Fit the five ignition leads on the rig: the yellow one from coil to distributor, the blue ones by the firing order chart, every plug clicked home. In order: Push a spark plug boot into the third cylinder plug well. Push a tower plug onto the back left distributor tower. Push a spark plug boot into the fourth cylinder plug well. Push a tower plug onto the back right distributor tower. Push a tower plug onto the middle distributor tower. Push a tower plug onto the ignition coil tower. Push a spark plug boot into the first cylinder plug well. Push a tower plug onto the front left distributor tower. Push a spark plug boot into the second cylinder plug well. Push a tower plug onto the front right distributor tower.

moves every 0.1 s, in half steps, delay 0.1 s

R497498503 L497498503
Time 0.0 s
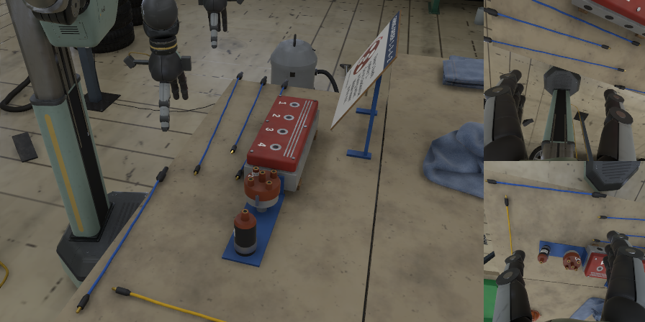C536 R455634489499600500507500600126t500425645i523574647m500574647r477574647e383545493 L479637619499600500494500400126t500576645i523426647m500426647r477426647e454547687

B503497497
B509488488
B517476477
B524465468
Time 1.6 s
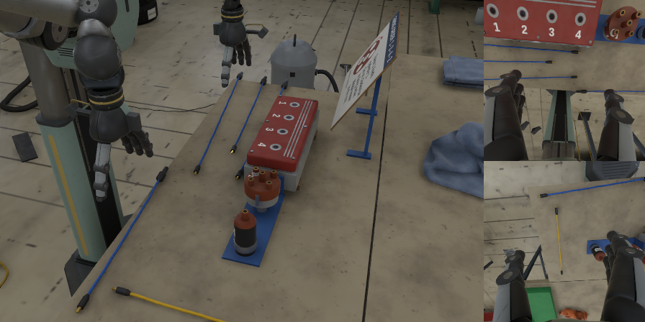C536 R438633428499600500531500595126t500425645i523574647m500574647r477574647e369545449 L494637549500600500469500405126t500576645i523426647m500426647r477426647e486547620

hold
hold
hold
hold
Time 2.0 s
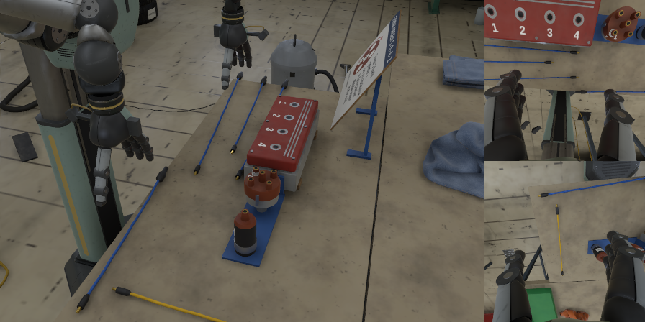C536 R439634426499600501531500595126t500425645i523574647m500574647r477574647e370545449 L494637546499600501469501405126t500576645i523426647m500426647r477426647e486547619

hold
hold
R496500498
R493502495
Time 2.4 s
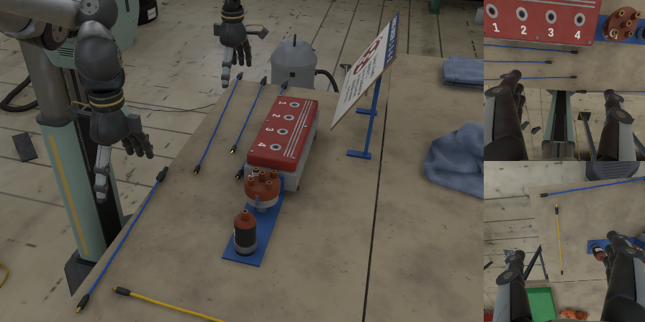C536 R439634427499600500531500595126t500425645i523574647m500574647r477574647e370545449 L494637547499600501469500405126t500576645i523426647m500426647r477426647e486547619

R490502494499502497500
R484502491497504497500
R481504488498504495500e481506499
R478508485496502494500e477508499
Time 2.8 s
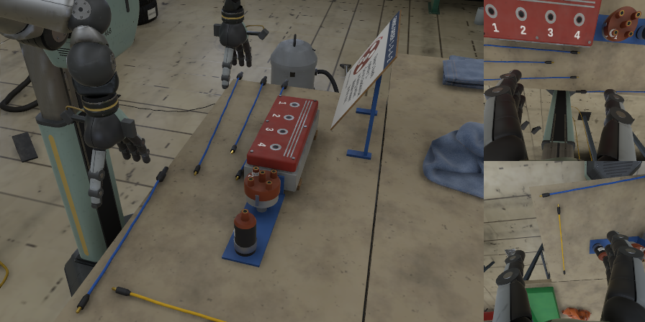C536 R436635424501600499533500594126t500425645i523574647m500574647r477574647e367547448 L494637547499600501469501405126t500576645i523426647m500426647r477426647e486547619

R474512483496502494500e471514497
R473516482497504492500e467520495
R473522482497504492500e465524495
R473526487497504492500e466528493
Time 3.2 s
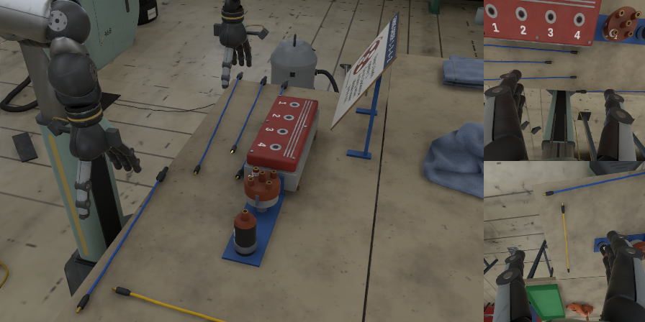C536 R432638420507600497535500594126t500425645i523574647m500574647r477574647e360550448 L494637547499600501469500405126t500576645i523426647m500426647r477426647e486547619

R478530491497504490500
R483534495497502490500
R487538499497500490500e467544491
R494542504498500488500e468552489
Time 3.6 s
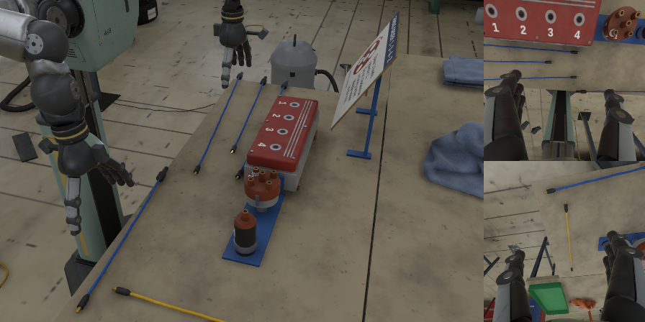C536 R427646417513599496537499593126t500425645i523574647m500574647r477574647e351556447 L494637547499600501469501405126t500576645i523426647m500426647r477426647e486547619

R501546509498500488500e472554489
R508546516498498488500e481554488
R517544522500496489500e486556488
R525542528501494487500e492556488
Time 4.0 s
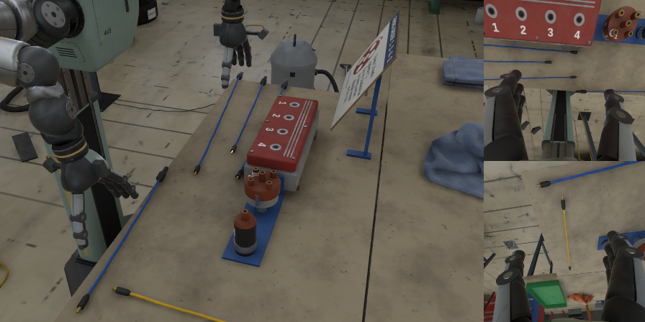C536 R429656419522597495535497593126t500425645i523574647m500574647r477574647e345567445 L494637547499600501469501405126t500576645i523426647m500426647r477426647e486547619

R532540532499492487500e498554488
R539536537496490488500e505554487
R543530539496490488500e512550487
R544524540497490490500e516542487
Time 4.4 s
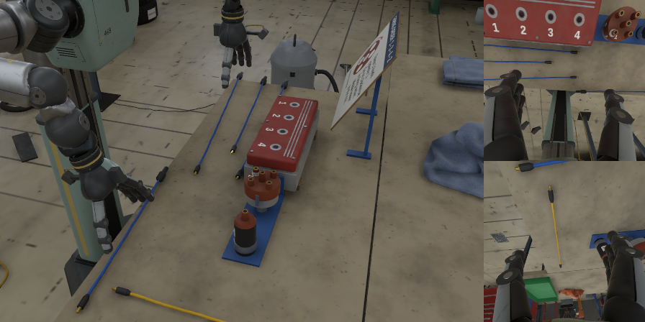C536 R437665426531595496529495596126t500425645i523574647m500574647r477574647e344578442 L494637547499600501469501405126t500576645i523426647m500426647r477426647e486547619

R546520540497490490500e522538487
R546516540496490490500e520534489
R544510540496490490500e522530489
R541506538495490491500e520524489
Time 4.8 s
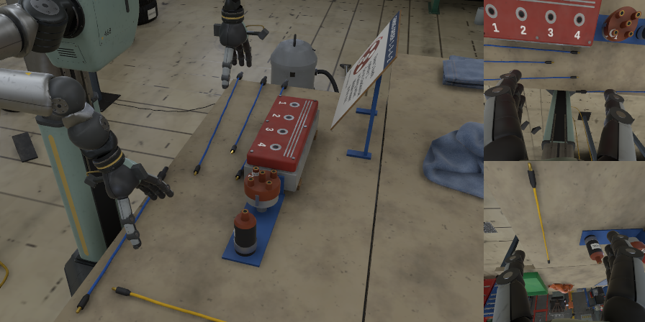C536 R448670434538592496521495598126t500425645i523574647m500574647r477574647e347587440 L494637547499600501469501405126t500576645i523426647m500426647r477426647e486547619

R538504535495490491500e523518492
R532502532495490491500e521514491
R529500529496492494500e521512491
R523496522496494494500e520510493
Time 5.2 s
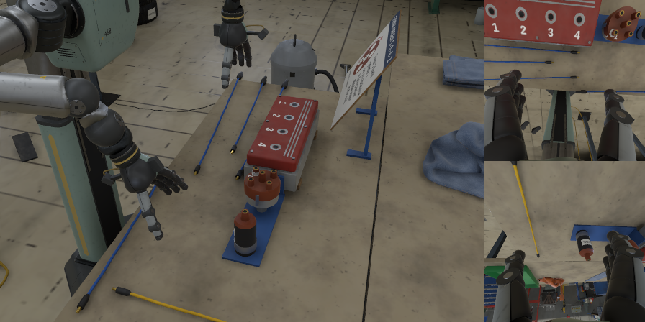C536 R456671441544590496513498599126t500425645i523574647m500574647r477574647e351591438 L494637547499600501469501405126t500576645i523426647m500426647r477426647e486547619

R518496520497494497500e515508495
R513498516497496497500e512506496
R509496510e510504497
Re505502498
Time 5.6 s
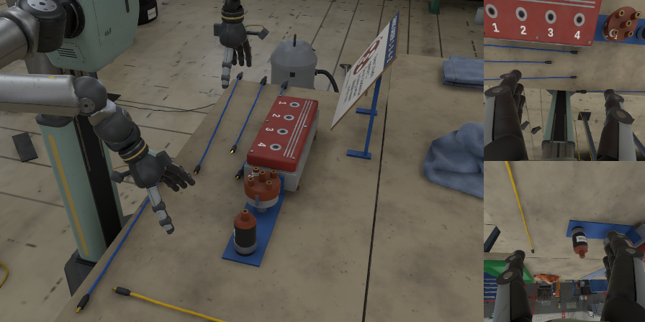C536 R460671444546588495510500599126t500425645i523574647m500574647r477574647e355592438 L494637547499600501469501405126t500576645i523426647m500426647r477426647e486547619

hold
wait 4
R498496504
R498496506
hold
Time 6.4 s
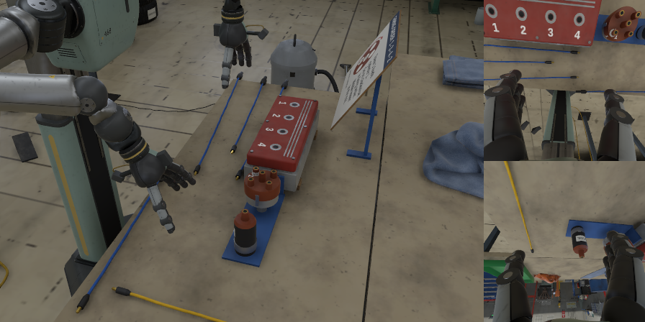C536 R460670445546588496510500599126t500425645i523574647m500574647r477574647e355592438 L494637547499600501469501405126t500576645i523426647m500426647r477426647e486547619

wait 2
Li500496498r500496498
Li500487494r500487494
Li500480490r500480490
Li500477485r500477485
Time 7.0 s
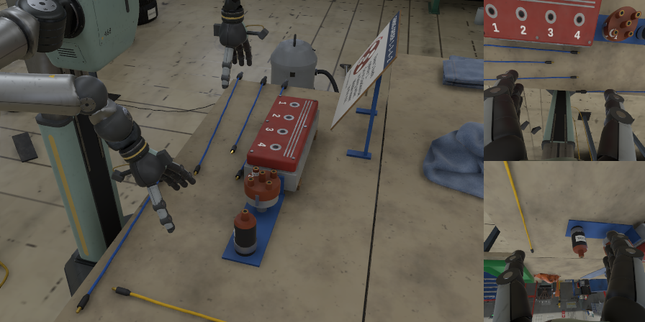C536 R460670445546588496510500599126t500425645i523574647m500574647r477574647e355592438 L494637547499600501469501405126t500576645i523415642m500426647r477415642e486547619

Li500483488r500483488
hold
Li500493494r500493494
Li500497497r500497497
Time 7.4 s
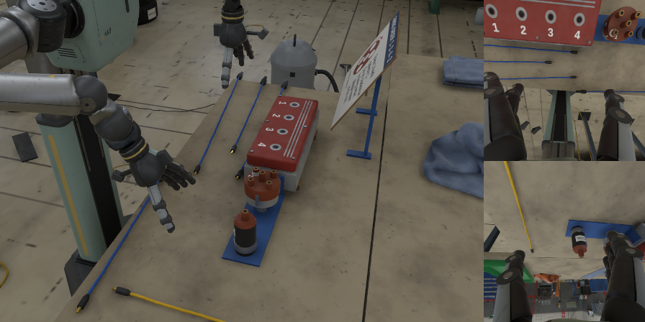C536 R460670445546588496510500599126t500425645i523574647m500574647r477574647e355592438 L494637547499600501469501405126t500576645i523400631m500426647r477400631e486547619

L498500506500498500500t500498500m500502500
L502504522500490500500t500495500m500505500e500496515
L508510549499478502500t500492500m500508500e501492539
L513522579497462501500t500490500m500510500e513506570
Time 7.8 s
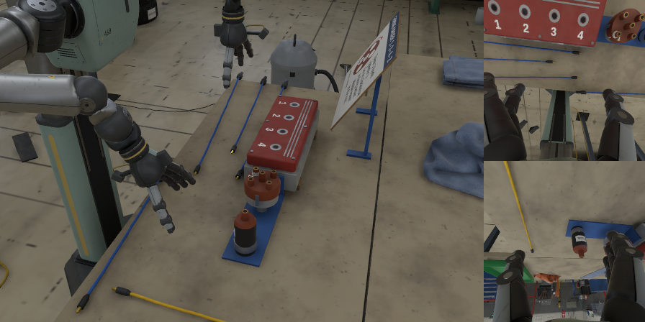C536 R460670445546588496510500599126t500425645i523574647m500574647r477574647e355592438 L494638550499600501475501403125t500572645i523398629m500430647r477398629e486547620

L518534604497450501500t500489500m500510500e520524594
L521542614497446503500t500491500m500511500e518534604
L522544615498444504500t500493500m500511500
L521542614499444502500t500494500m500511500
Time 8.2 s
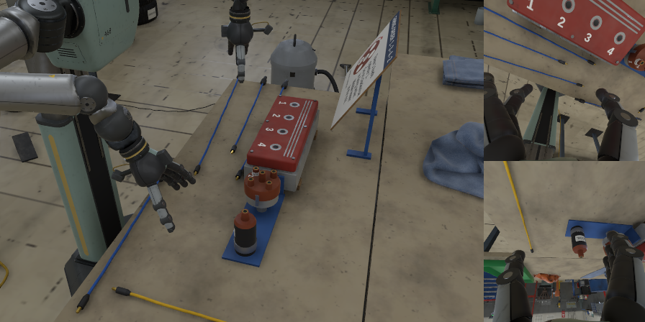C536 R460670445547588496510500600126t500425645i523574647m500574647r477574647e355592438 L499646572498600498512498401101t500561646i523398629m500442647r477398629e489551640

L519542613499444502500t500494500m500511500
L517542613499444502500t500493499m500511500
L519544613498444504500t500493499m500511500e477540599
L521544614497446501500t500492499m500512500
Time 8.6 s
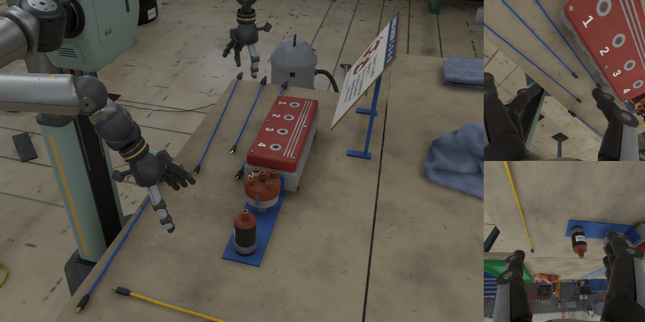C536 R460670445546588496510500599126t500425645i523574647m500574647r477574647e354592438 L503656596497600496552498414081t500554645i523398629m500456647r477398629e488560664

L522544615499444502500t500492500m500512500
L519544613499444502500t500491500m500505500
L519544612499446502500t500491500m500505500
L519544613499446502500t500491500
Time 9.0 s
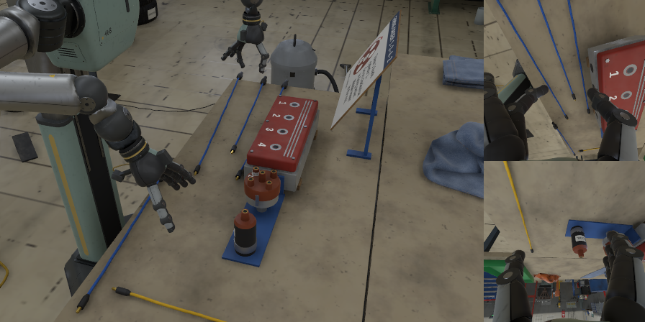C536 R460670445546588496510500599126t500425645i523574647m500574647r477574647e354592438 L507666620497600493582498443062t500546645i523398629m500466647r477398629e480570685

L521542614499444502500t500491500
L519542613499444502500t500498500
L519544613500446500500t500493499i500502502m500514497r500502502
L518544609517468496500t500499500i500499500m500501500r500499500
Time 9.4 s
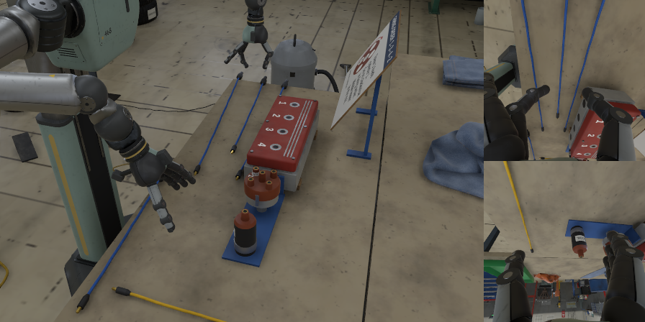C536 R460670445547588496510500599126t500425645i523574647m500574647r477574647e354592438 L512675644499600491598500482052t500538645i523398629m500469647r477398629e468581701

L518544604538492492500t500496500m500498500e513500490
L519544603551508491500t500496500e535490471
L521544602556512490500
L518548600556512490500
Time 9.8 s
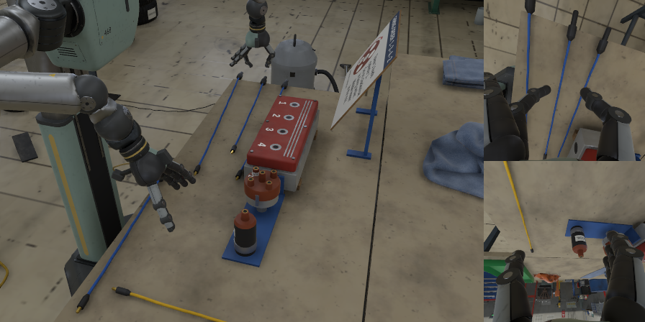C536 R460670445546588495510500599126t500425645i523574647m500574647r477574647e355592438 L517686668504598519599498488047t500534645i523398630m500470647r477398630e467584702

L516552599556514490500t500499500
L516560588553514491500
L514566571549512492500e558550442
L509560542535508495500e546552450
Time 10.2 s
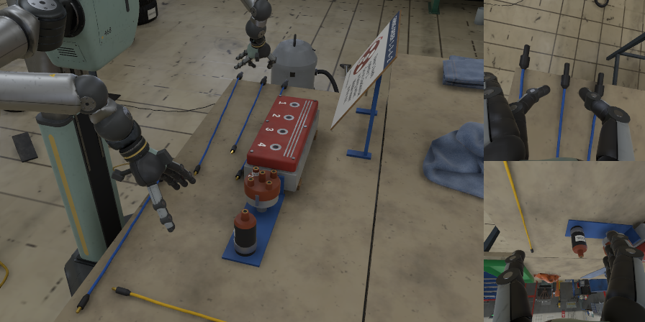C536 R460670445546588495510500599126t500425645i523574647m500574647r477574647e355592438 L520698690512583554598499479046t500533645i523399630m500469647r477399630e476587694

L502546512519506497500
L499524497508504497500
hold
L498500499
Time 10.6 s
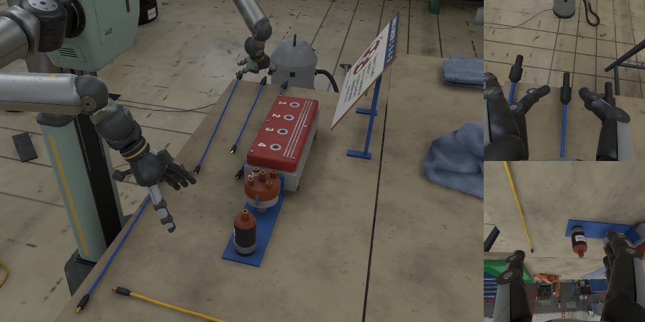C536 R460670445546588495510500599126t500425645i523574647m500574647r477574647e354592438 L521706694516575564597500476046t500533645i523399630m500469647r477399630e483595686

hold
Lt500499500m500501500
L501506498t500495500m500505500
L502516496
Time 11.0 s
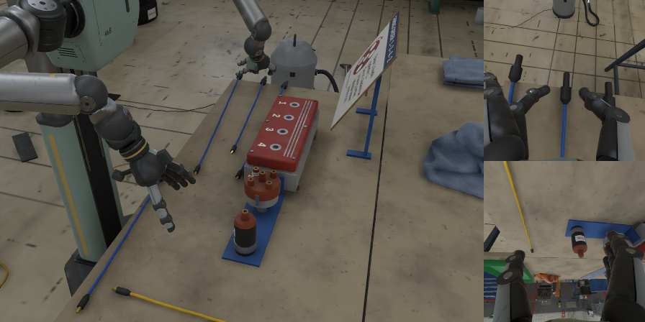C536 R460670445546588495510500599126t500425645i523574647m500574647r477574647e354592438 L521706694516575564597500475045t500533645i523399630m500470646r477399630e483595686

L502526494502498501500t500495500m500505500e510524485
L500530494t500495500m500505500e509532484
L500532496t500495500m500505500e505532487
L501530498t500495500m500505500e507526483
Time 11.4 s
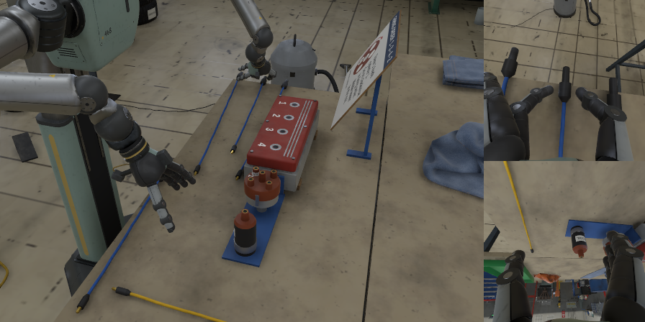C536 R460670445546588496510500599126t500425645i523574647m500574647r477574647e355592438 L522712692515575565597500476034t500527645i523399630m500476646r477399630e485600683

L498524499t500495500m500505500
L498516499t500495500m500505500
Lt500495500m500505500
Lt500495500m500505500r500499499
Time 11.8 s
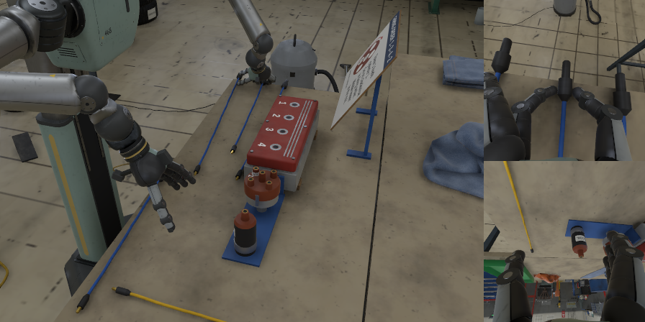C536 R460670445546588496510500599126t500425645i523574647m500574647r477574647e355592438 L522717692516574565597501476023t500522645i523399630m500481646r477398630e486604681

Lt500495500m500505500
Lt500495498i500499499m500508497
Lt500482492i500501501m500527487r500502501
L499502502t500471485i500504504m500542473r500505504
